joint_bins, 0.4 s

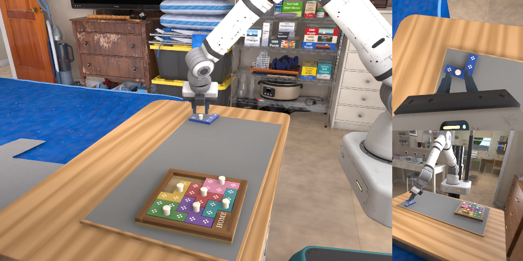R joints 8 37 101 134 -44 112, 613 -192 59, 5 -52 -85, -100 -9 -1, 30. Torso joints 391. Camera 475 838 462, 13 -90 -42, -99 -15 0

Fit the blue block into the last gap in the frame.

131 133 128 123 133 132 70 128
